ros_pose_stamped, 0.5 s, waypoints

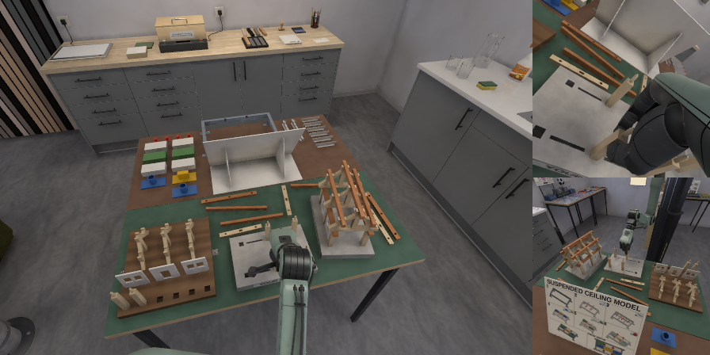R 401 314 89, 3 4 -100, 66 75 5, 3, tips 20 39 148, 22 69 150, 8 54 75, -14 52 67. Base. Head 44 45. Camera 88 57 863, 50 49 -71, 70 -71 0
pose: {position: {x: 0.4007, y: 0.3138, z: 0.0886}, orientation: {x: 0.355, y: 0.935, z: 0.024, w: 0.010}}
gripper: {position: 0.0033}
thumb: {thumb_x: 0.0201, thumb_y: 0.0392, thumb_z: 0.1482}
index: {index_x: 0.0216, index_y: 0.0687, index_z: 0.1501}
middle: {middle_x: 0.0083, middle_y: 0.0545, middle_z: 0.0752}
ring: {ring_x: -0.0136, ring_y: 0.0518, ring_z: 0.0671}
base: {forward: 0.0000, left: 0.0000, turn_left: 0.000}
head: {pan: 0.775, tilt: 0.793}

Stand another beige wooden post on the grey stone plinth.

pose: {position: {x: 0.4011, y: 0.3142, z: 0.0876}, orientation: {x: 0.354, y: 0.935, z: 0.023, w: 0.010}}
gripper: {position: 0.0071}
thumb: {thumb_x: 0.0208, thumb_y: 0.0364, thumb_z: 0.1483}
index: {index_x: 0.0214, index_y: 0.0709, index_z: 0.1505}
middle: {middle_x: 0.0082, middle_y: 0.0545, middle_z: 0.0752}
ring: {ring_x: -0.0135, ring_y: 0.0511, ring_z: 0.0677}
base: {forward: 0.0000, left: 0.0000, turn_left: -0.001}
